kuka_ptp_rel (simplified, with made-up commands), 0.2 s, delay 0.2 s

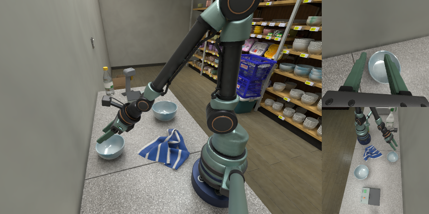R joints -17 0 146 -13 171, 403 122 157, 70 21 -69, 39 -92 11, 40. Camera 23 381 529, 41 -75 -52, -88 -48 0

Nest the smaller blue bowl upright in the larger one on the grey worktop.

PTP_REL {A1 -0.27, A2 4.17, A3 -0.34, A4 -4.86, A5 0.16}
